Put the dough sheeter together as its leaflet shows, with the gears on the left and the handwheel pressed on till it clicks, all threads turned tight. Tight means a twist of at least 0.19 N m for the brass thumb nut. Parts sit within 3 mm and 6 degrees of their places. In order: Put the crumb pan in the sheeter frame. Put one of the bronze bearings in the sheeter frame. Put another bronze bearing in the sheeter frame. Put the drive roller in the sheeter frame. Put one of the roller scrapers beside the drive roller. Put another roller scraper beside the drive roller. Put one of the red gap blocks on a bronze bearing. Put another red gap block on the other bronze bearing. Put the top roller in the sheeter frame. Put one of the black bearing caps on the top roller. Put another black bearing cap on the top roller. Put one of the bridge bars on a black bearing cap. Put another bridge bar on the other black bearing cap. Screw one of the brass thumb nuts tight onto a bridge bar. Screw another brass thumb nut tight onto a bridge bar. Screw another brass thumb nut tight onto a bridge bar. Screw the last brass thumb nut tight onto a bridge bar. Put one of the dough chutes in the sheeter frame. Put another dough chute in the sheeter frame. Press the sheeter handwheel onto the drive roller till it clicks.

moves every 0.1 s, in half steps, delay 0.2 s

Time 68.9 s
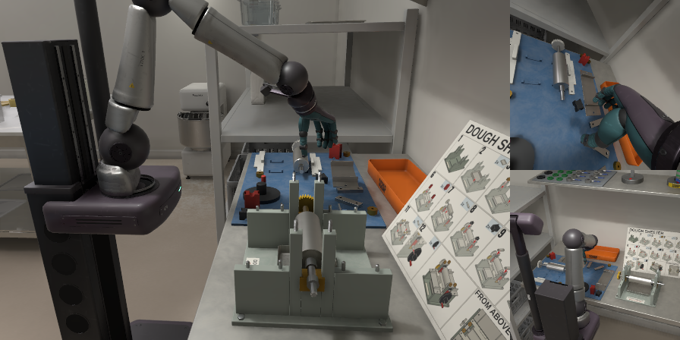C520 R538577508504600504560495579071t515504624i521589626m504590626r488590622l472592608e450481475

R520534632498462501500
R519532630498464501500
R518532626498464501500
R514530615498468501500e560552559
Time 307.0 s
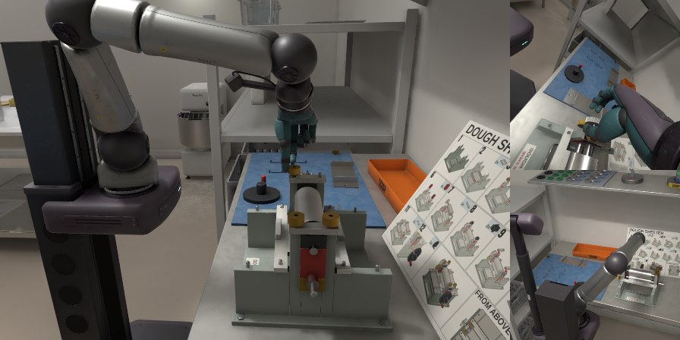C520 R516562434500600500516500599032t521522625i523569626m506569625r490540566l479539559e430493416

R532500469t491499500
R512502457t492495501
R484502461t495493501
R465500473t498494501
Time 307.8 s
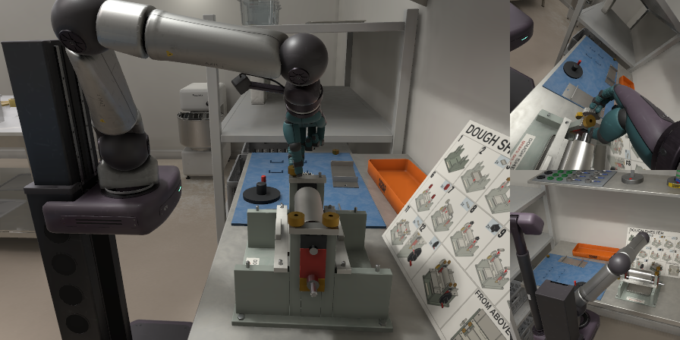C520 R516562429500600500516500599036t507518625i523569626m506569625r490540566l479539560e430494414

R512500540t507508499
R533500532t504510499
R545500509t500510498
R547498490t495509499
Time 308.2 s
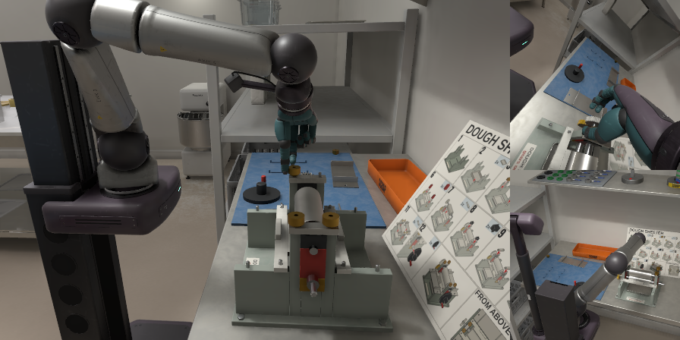C520 R516562434500600500516500599035t522520625i523569626m506569625r490540566l479539560e430493416

R532500469t491504499
R512502459t490497501
R486502462t493493501
R466502471t496490502
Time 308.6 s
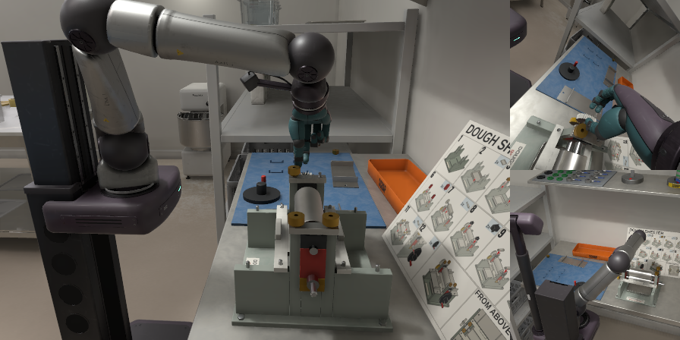C520 R522562432500600500516500599020t516534622i523569626m506569625r490540566l479539560e435496414

R453500491t499488502
R451500511t504488503
R464500532t510494502
R486500542t512501501
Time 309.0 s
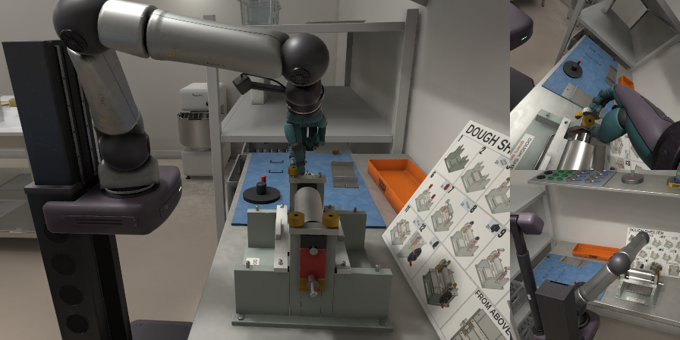C520 R517562428500600500516500599033t504522623i523569626m506569625r490540566l479539560e432495414

R512500540t509506500
R534498529t504507499
R544498507t500508499
R546500486t495506499
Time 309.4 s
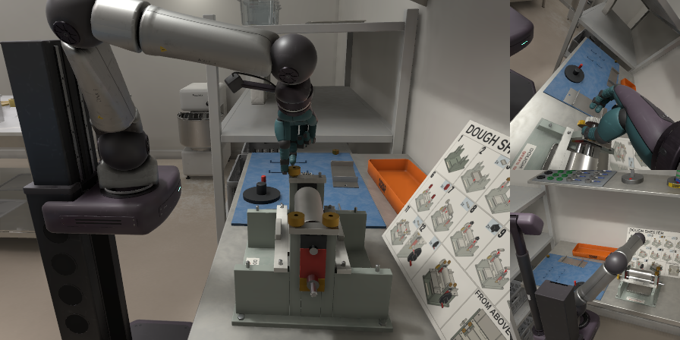C520 R516562435500600500516500599035t523519625i523569626m506569625r490540566l479539560e430493416

R532500469
R512502459t490497501
R486502460t490492502
R465502467t492489502
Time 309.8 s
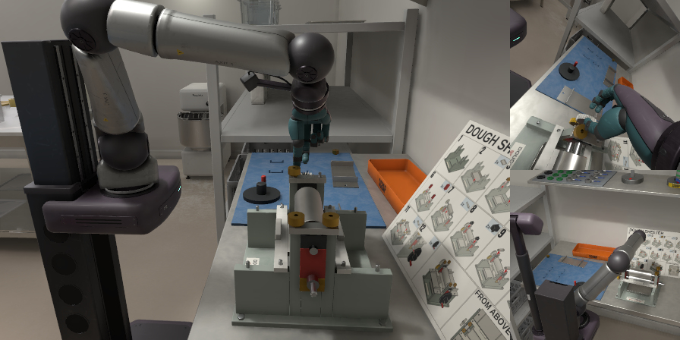C520 R522562432500600500516500599021t518533622i523569626m506569625r490540566l479539560e435496414

R452502487t497486502e461492502
R450502509t503487502
R465500530t509493502
R485500540t511500501
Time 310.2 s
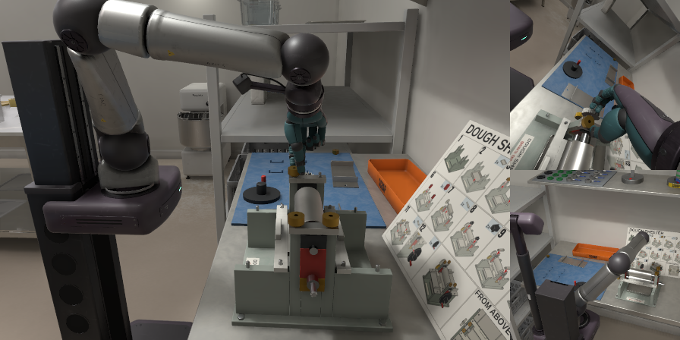C520 R517562428500600500516500599033t504521624i523569626m506569625r490540566l479539560e432495414

R512500540t509506500
R532500530t506510499
R543500510t502512499
R547500490t496512499
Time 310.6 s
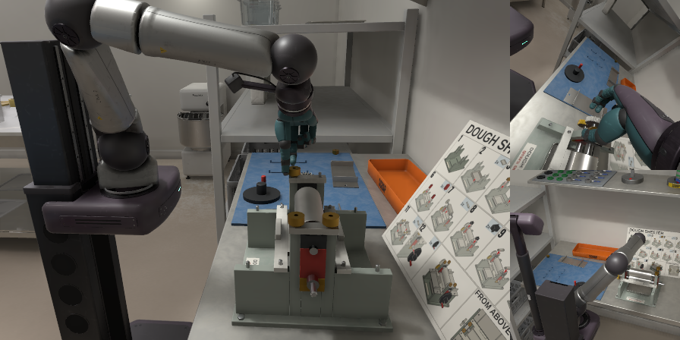C520 R516562434500600500516500599040t522514625i523569626m506569625r490540566l479539560e430493416

R537500470t492510499
R523500453t488502500
R494504447t487495501
R473504452t489490502
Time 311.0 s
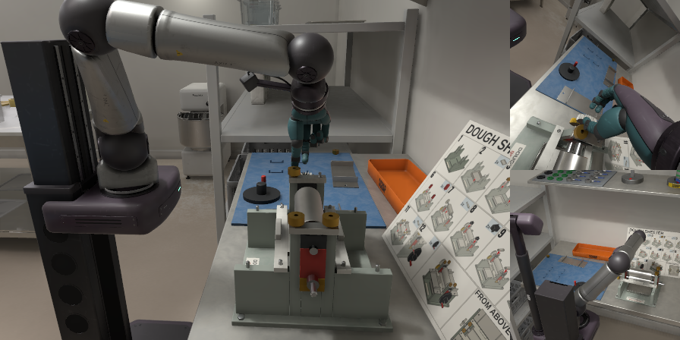C520 R522562432500600500516500599019t521536622i523569626m506569625r490540566l479539560e435496413

R465504467t493487503
R470502484t498489502
Rt502495501
R492498500t505499500
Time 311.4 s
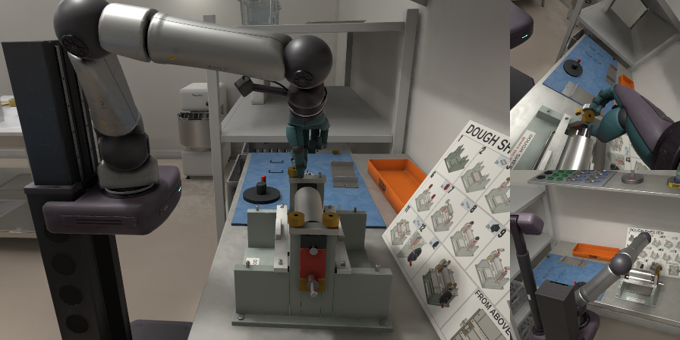C520 R518563425500600500516500599031t510524624i523569626m506569625r490540566l479539560e432496412

Rt505501500
hold
Rt501501500
R498500501
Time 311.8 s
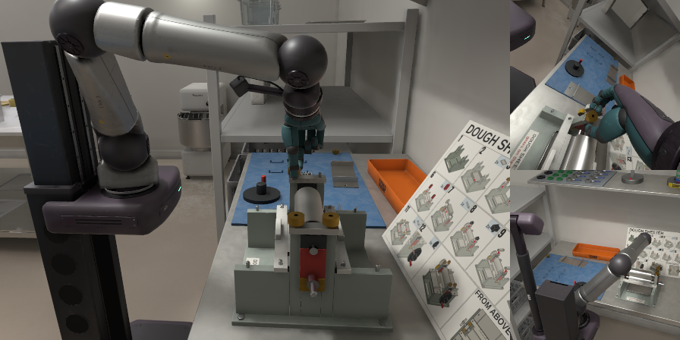C520 R517563425500600500516500599031t515523624i523569626m506569625r490540566l479539560e431496412

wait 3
R497498505
R495496512
R486496521
R474498531
R477498541
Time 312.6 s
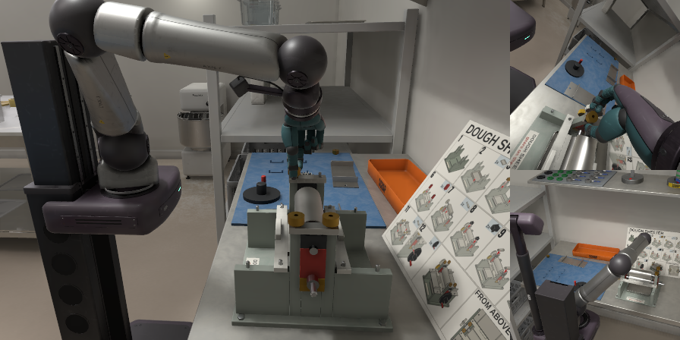C520 R517563426500600500516500599031t515523624i523569626m506569625r490540566l479539560e431496413

R491498547
R515498541t500504500
R534500529t499506499
R544500507
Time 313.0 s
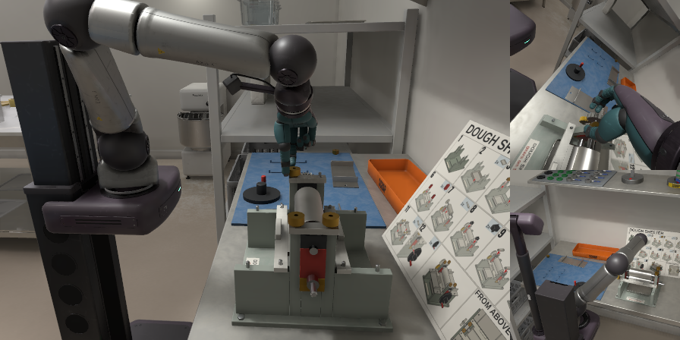C520 R514563431500600500516500599035t516520625i523569626m506569625r490540566l479539560e428493416

R546500488t493505499
R532500467500500500500t490500500
R512502457t491496501
R484502461t494493501
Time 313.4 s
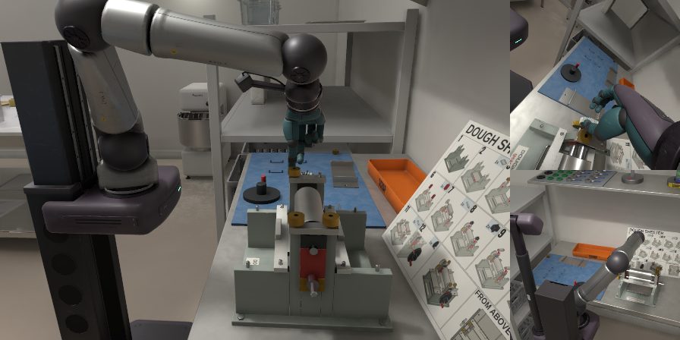C520 R520562435500600500516500599024t520530623i523569626m506569625r490540566l479539560e433495415

R464502471t498492501
R455500495t501495501
R452498515t505496501
R463498536t508500501
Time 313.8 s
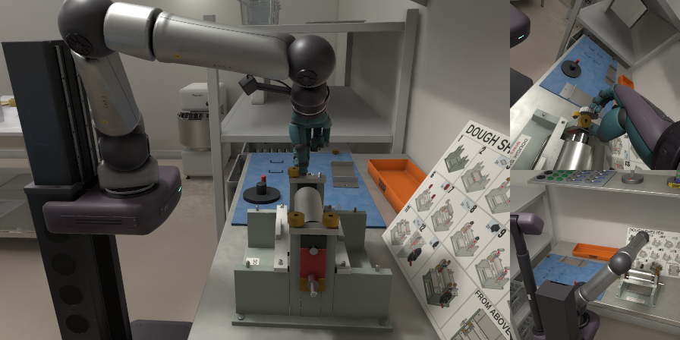C520 R519563428500600500516500599031t508524624i523569626m506569625r490540566l479539560e432495413

R478498551t509504500
R509498551t507508499
R541498538t503507499
R557500508t500503500
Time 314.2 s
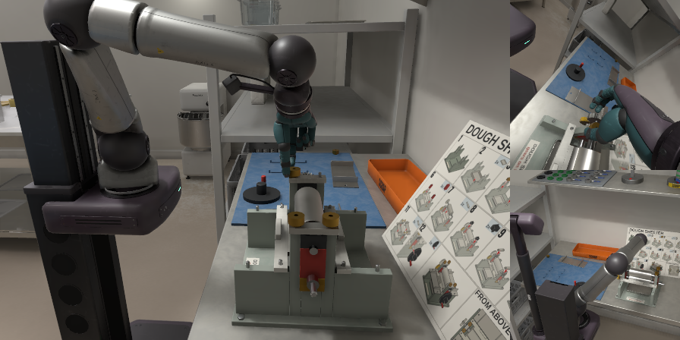C520 R513563432500600500516500599036t515519625i523569626m506569625r490540566l479539560e428493416

R559500480t498500500
R537500455
R512500444
R482500447
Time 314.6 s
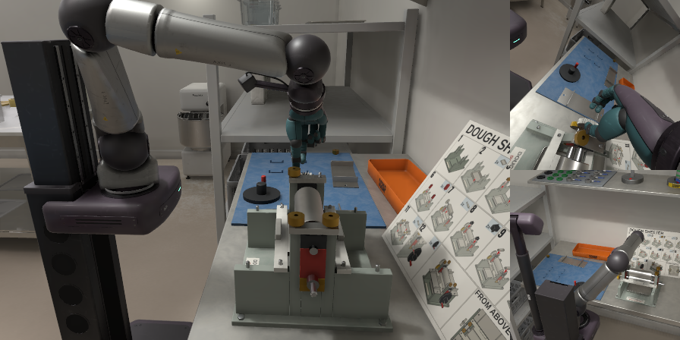C520 R521563435499600500516500599029t517525624i523569626m506569625r490540566l479539560e435495415

R462500459
R459502477
R470500490
R482500497
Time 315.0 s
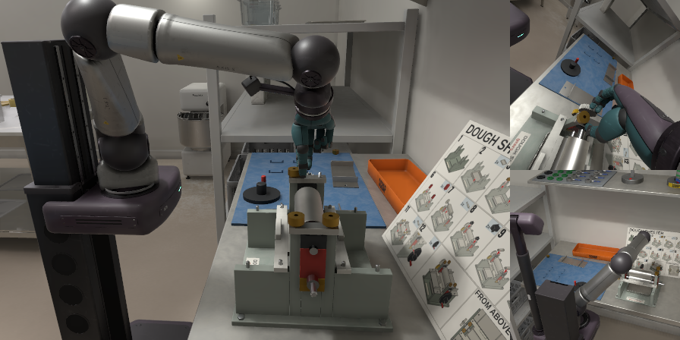C520 R520563426500600500516500599031t515524624i523569626m506569625r490540566l479539560e433497412

hold
hold
hold
hold
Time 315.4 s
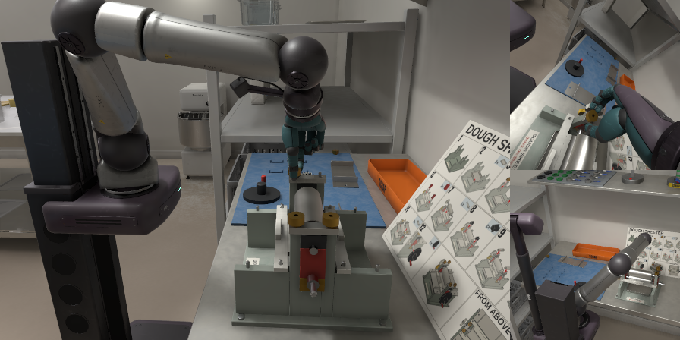C520 R517563425500600500516500599031t515524624i523569626m506569625r490540566l479539560e432496413

R496498501t500511500i500488500m500488500
hold
Rt500510500i500493500m500494500
R496498501500506500500t500505498i499496498m500496498
R496500501500532500500t501516494i498491496m499491495r500501498l500500498
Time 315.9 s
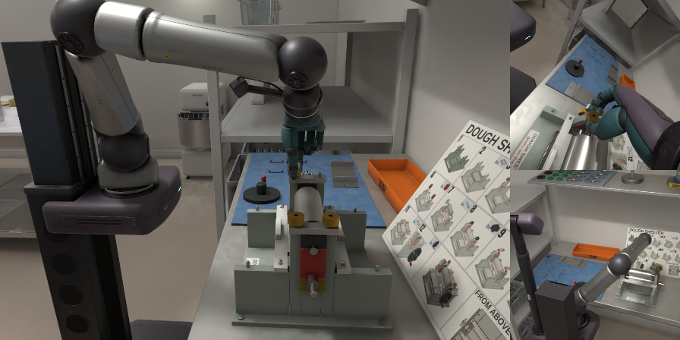C520 R517563425500600500516500599018t515529625i524562627m507562627r490540566l479539560e431496413

R496500501500560500500t503526489i498485494m499486493r500500497l501500497
R496498501500584500500t504529488i498485495m499485493r500500497
R498498501499594498500r500500497l501501497
R498496501499596498500t504528489i497486495m499484493r500500497
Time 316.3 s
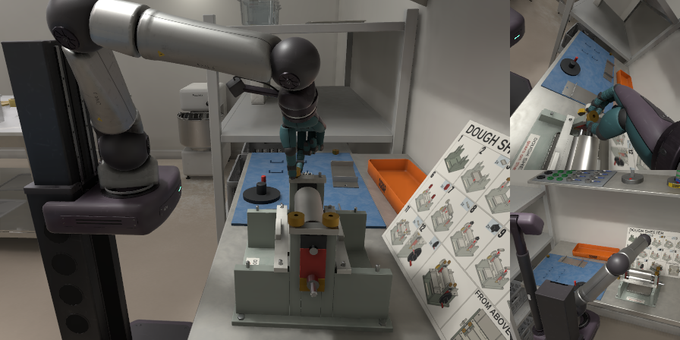C520 R517563425499600500535500594016t515531624i524560625m506562626r490540564l479539557e426491418

R498498499498592499500r500500497l500500498
R498498499500566500500r500500497l500500498
hold
R498498499500514500500m499484492r500501497l500501498
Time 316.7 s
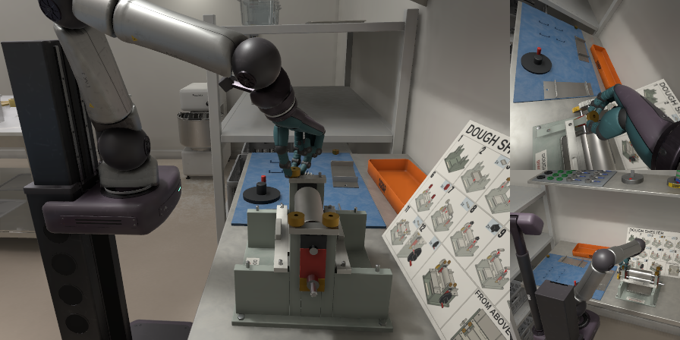C520 R517563426500600500578500562015t515531624i524560625m506562626r490540560l479540554e419482434

hold
hold
Rr499501499l500501499
hold
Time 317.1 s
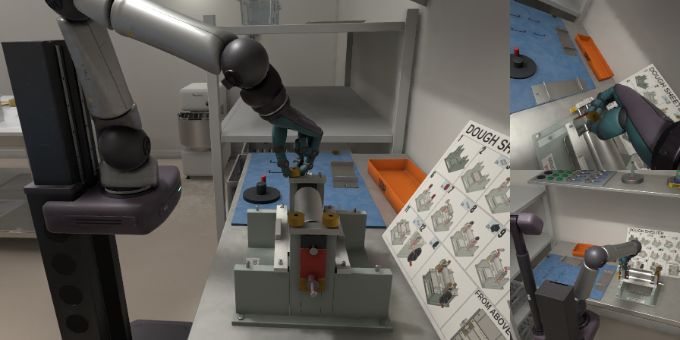C520 R517563426500600500584500554015t515531624i524560625m506562626r490541557l479541552e418481437

hold
R498498499500532500500r500502499
R498498499500564500500
R498498499498590501500
R498498499498598501500
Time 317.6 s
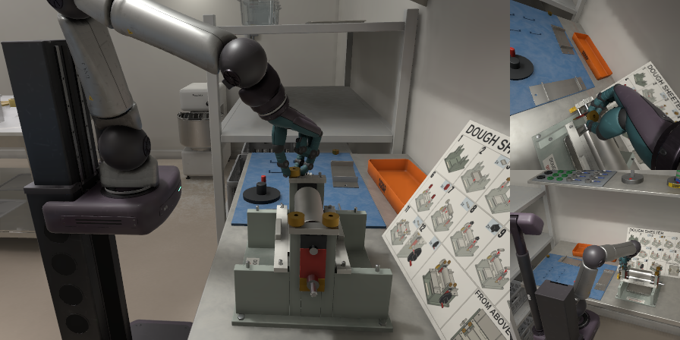C520 R517563426500600501591500541015t515531624i524560625m506562626r490543556l478541551e418479443

R498498499498600499500
R498498499499596498500
R497496497499568498500
R497496497499538498500
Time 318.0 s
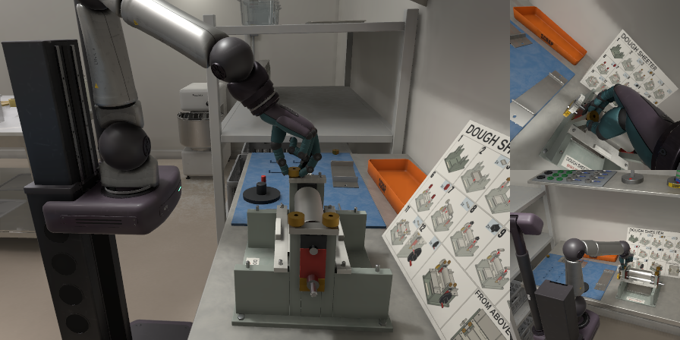C520 R517563426500600500599500486015t515531624i524560625m506562626r490543556l478541551e420475466

hold
hold
hold
hold
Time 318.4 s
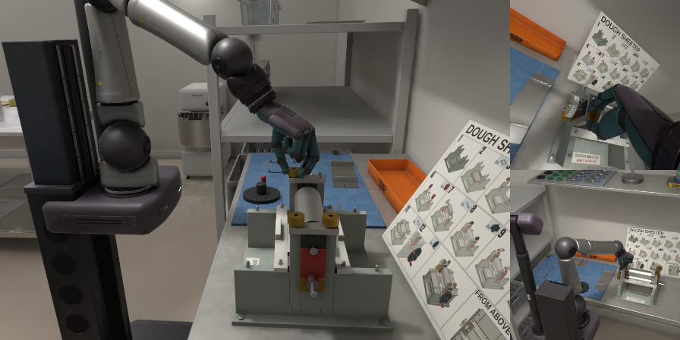C520 R517563426500600500595500470015t516531624i524560626m506562626r490543556l478541551e420475471

R498498499499528502500e507502529
R498498499501558502500
R496498499500584500500e535510594
R496498499500594500500e553518611
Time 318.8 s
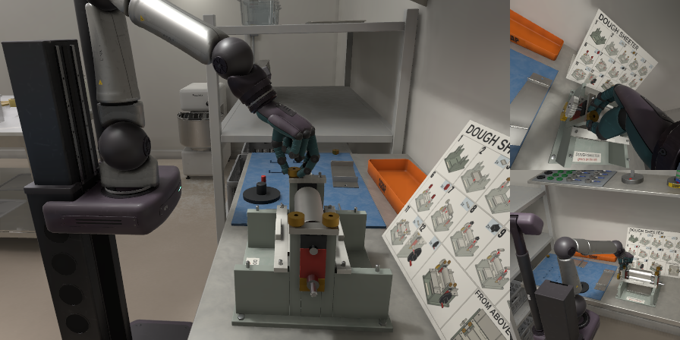C520 R517563426500600500591500458015t516531624i524560626m506562626r490543556l478541551e421475474

R496498499498598501500e562524608
R496498499498598501500e558522572
R493498498498576501500e538514536
R493496498498546501500
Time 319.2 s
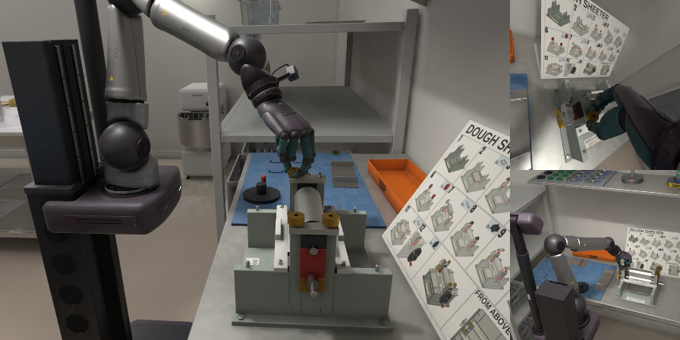C520 R517563426500600501562500422015t516532624i524561626m506563626r490543556l478541551e427477488

hold
hold
hold
hold
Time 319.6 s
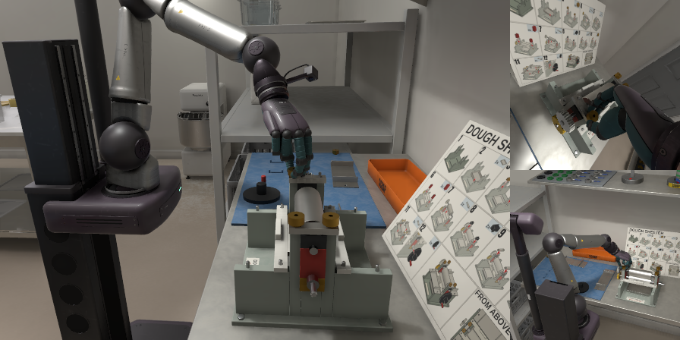C520 R517563426501600500539499408015t515532624i524561626m506563626r490543556l478541551e432479493

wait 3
Rt502514496i498492498m500491497
R496498499501496502500t499500500i500499500m500499500
R496498499501472502500t500498500i500502500m500502500
R498498499500442500500t500496499i500504499m499504499
R496498499500420500500t500493500i500509499m500507499r500499502l500499502e424474389
R498500499500416500500t500493500i499508499r500500504l500499504
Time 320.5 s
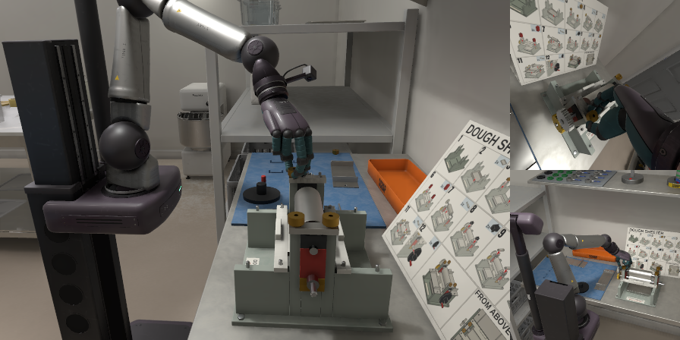C520 R517563426500600500546500411020t515529624i525563626m507565626r490543556l478541551e431479491

R498504501501418502500t500497501i499504500m500503500r500499504l500499503
R500504500501422502500r500497504l501499505
R499502498500422500500t500501500m500499500r500497504
R501498496499422498500i500499500r500499504l501499504
